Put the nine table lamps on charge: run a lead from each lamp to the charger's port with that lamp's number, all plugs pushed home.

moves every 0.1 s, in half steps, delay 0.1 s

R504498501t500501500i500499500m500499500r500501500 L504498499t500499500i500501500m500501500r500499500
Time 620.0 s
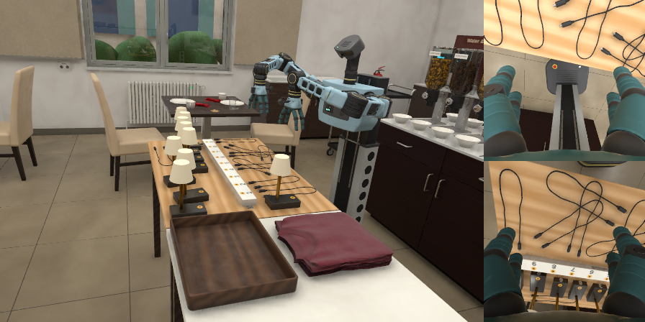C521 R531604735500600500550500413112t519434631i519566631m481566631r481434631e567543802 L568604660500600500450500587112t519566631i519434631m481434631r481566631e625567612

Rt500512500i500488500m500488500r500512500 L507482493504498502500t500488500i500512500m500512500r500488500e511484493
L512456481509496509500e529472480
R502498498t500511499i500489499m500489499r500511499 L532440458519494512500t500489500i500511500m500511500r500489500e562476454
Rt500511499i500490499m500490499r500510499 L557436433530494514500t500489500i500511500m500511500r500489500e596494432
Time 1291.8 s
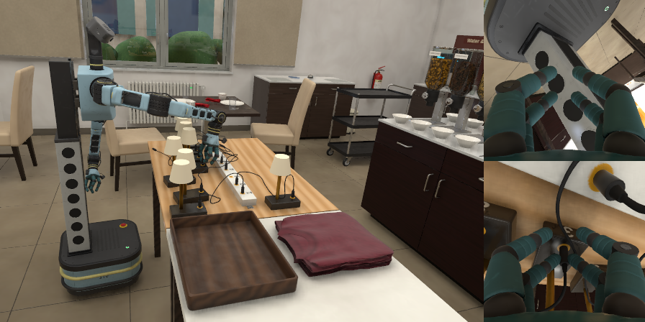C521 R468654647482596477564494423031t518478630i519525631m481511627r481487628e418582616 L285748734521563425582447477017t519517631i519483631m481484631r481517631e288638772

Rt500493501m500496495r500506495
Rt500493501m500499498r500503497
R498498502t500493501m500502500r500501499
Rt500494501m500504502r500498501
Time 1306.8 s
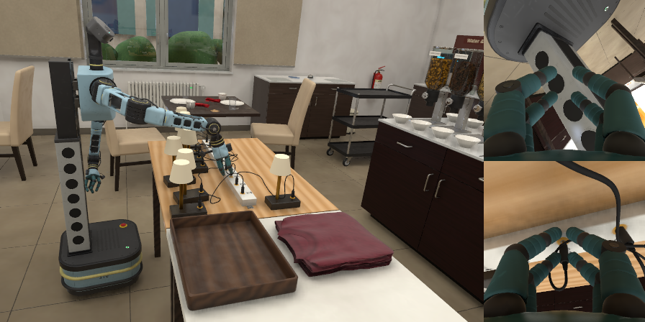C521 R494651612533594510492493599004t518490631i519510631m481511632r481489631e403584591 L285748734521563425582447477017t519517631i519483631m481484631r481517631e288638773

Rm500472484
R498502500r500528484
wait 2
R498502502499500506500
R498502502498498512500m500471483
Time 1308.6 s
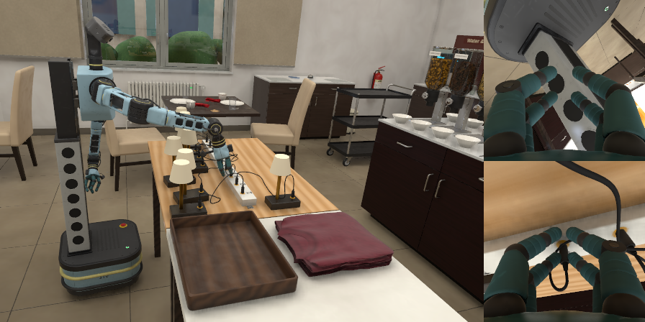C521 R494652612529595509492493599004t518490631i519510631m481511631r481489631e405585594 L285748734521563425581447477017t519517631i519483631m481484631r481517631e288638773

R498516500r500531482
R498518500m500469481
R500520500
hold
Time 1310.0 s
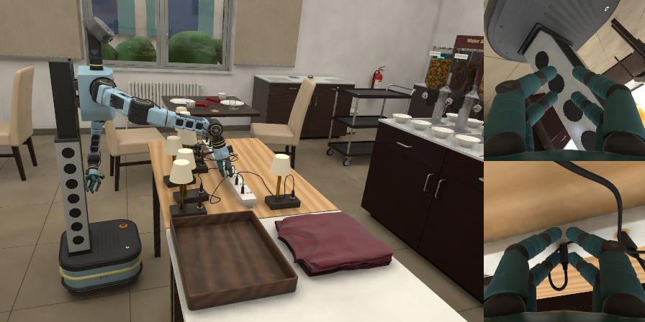C521 R494652611528596509491493599004t518490631i519510631m481511631r481489632e405585593 L286748734521563425582447477017t519517631i519483631m481484631r481517631e288638773

Rm500467480
hold
Rm500467479r500534479
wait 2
R496500501
R496502501t500495500i500506500m500472481r500529481
Rt500483500i500517500m500483486r500517486
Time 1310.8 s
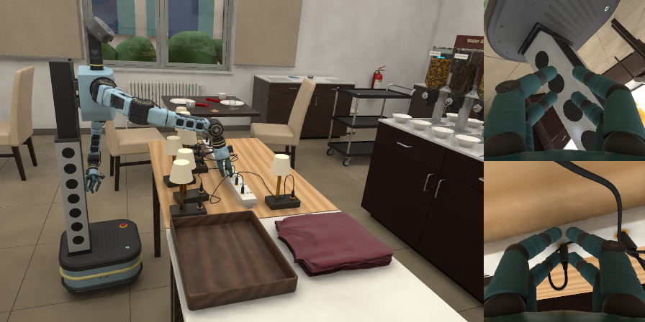C521 R494652611528596509491493599004t518489631i519510631m481511631r481489632e405585593 L285748734521563425582447477017t519517631i519483631m481484631r481517631e288638773

Rm500486487r500515487
Rm500489488r500512488
Rm500491492r500510491
Rm500493494r500507493
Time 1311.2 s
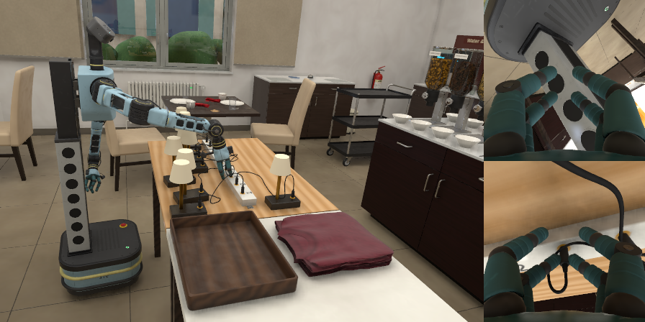C521 R494653611527596509491493599037t518473631i519526631m481512626r481488626e405585594 L286748734520563425582447477017t519517631i519483631m481484631r481517631e288638773

R496494501m500496497r500504496
Rm500498499r500502499
Rm500501501r500499501
R498492500m500504502r500496502
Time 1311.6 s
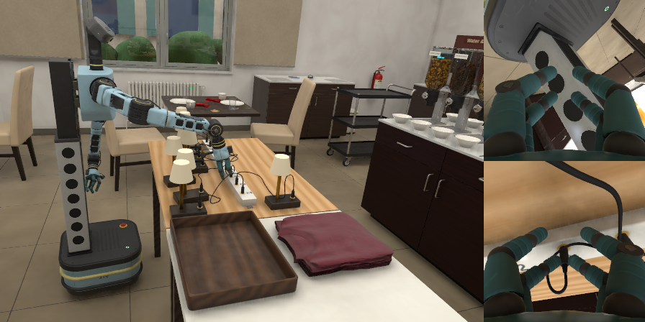C521 R494653611528596509492493599038t518473631i519527631m481512625r481488625e405585593 L285748734521563425582447477017t519517631i519483631m481484631r481517631e288638773

R496484499m500507503r500494503
R490462497m500510504r500491504
R482438496m500511504r500489504
R477410493500498500500r500491503
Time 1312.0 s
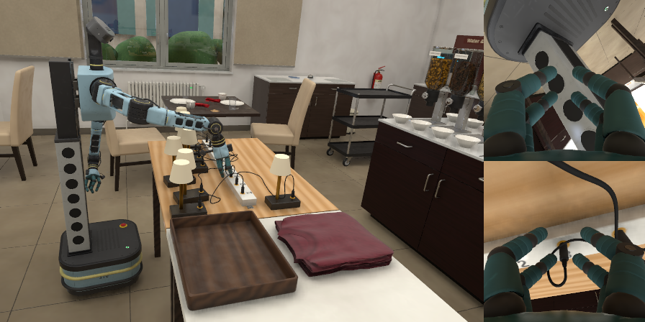C521 R493648611528596509491493599038t518473631i519527631m481522630r481479629e403583592 L286748734521563425582447477017t519517631i519483631m481484631r481517631e288638773

R473390492498496498500r500494502
R467394488497486494500m500503501
R462410483493474489500t500506499i500495500m500496500r500504500
R448438479496464485500t500506500r500505500
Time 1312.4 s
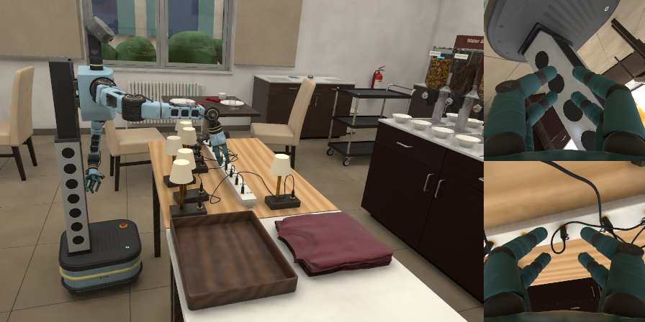C521 R488633609530595509485495599036t518474631i519526631m481526631r481474631e397579586 L285748734521563425582447477017t519517631i519483631m481484631r481517631e288638773

R435460473496456483500t500505500
R421468470498454484500t500503499i500495499m500495499r500505499
R417462469500452484500t500509497i500487496m500486496r500513496
R423448470504454486500t500501500i500499500m500499500r500500501
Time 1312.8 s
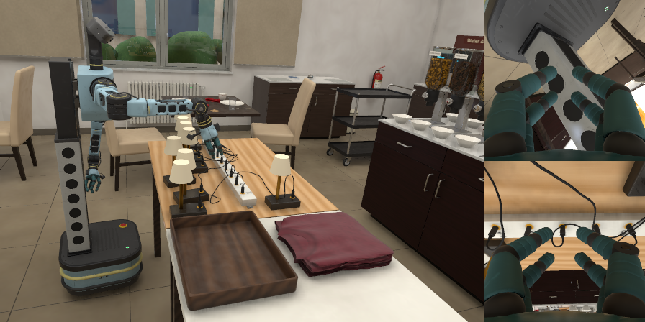C521 R480627606536592514465499594025t518480631i519521630m481520630r481480630e388578579 L285748734521563425582447477017t519517631i519483631m481484631r481517631e288638773

R435438475504458488500t500498501m500503501r500497501e428494466
R454450482505464491500e448502479 Le500500500
R469468488505472493500i500503501
hold
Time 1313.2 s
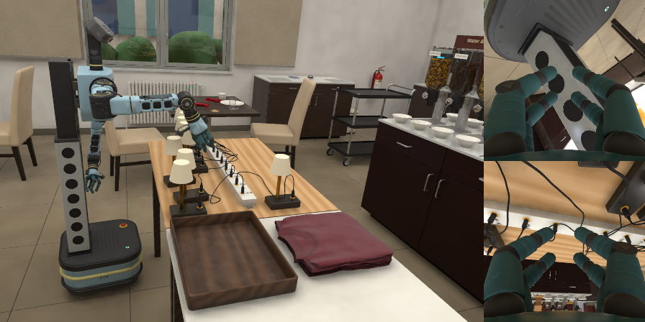C521 R470618602538589525444501583024t518479631i519520631m481520631r481480631e374576572 L285748734521563425581447477017t519517631i519483631m481484631r481517631e288638773

hold
R496498499
hold
hold
R498472502500504500500
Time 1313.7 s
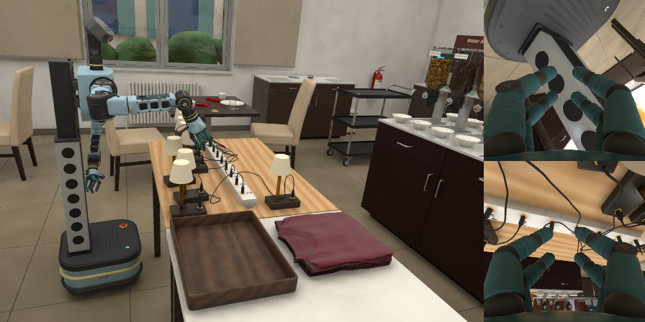C521 R469618602537589527441500581025t518479631i519521631m481521631r481479631e373576572 L285748734521563425582447477017t519517631i519483631m481484631r481517631e288638773

R499444506500508498500
R500418518500520498500
R500410530500532498500
R500420544502540496500
